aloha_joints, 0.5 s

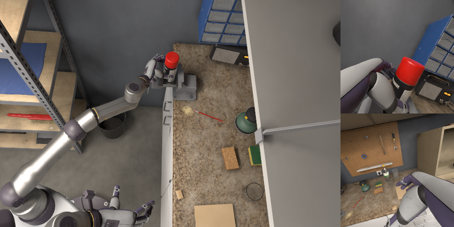R joints -73 -12 111 -63 108 149, 313 -211 1308, 68 17 -71, 25 -97 0, 106, tips 16 -12 136, 28 115 137, 5 116 138, -18 116 134. L joints -12 66 41 -102 24 152, 896 105 1094, 78 -45 -44, -57 -80 -19, 78, tips 17 -7 138, 27 -100 139, 6 -102 138, -16 -102 134. Camera 237 -304 2274, 37 19 -91, 64 -76 10
[-0.211, 1.152, 0.712, -1.784, 0.411, 2.661, 0.74, 0.017, -0.007, 0.138, 0.027, -0.100, 0.139, 0.006, -0.102, 0.138, -0.016, -0.102, 0.134, -1.268, -0.207, 1.944, -1.095, 1.883, 2.606, 1.00, 0.016, -0.012, 0.136, 0.028, 0.115, 0.137, 0.005, 0.116, 0.138, -0.018, 0.116, 0.134]

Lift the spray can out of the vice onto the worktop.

[-0.215, 1.190, 0.646, -1.747, 0.408, 2.618, 0.79, 0.017, -0.002, 0.137, 0.027, -0.101, 0.138, 0.005, -0.102, 0.138, -0.017, -0.102, 0.134, -1.267, -0.207, 1.944, -1.095, 1.882, 2.606, 1.00, 0.016, -0.012, 0.136, 0.028, 0.115, 0.137, 0.006, 0.116, 0.138, -0.018, 0.116, 0.134]
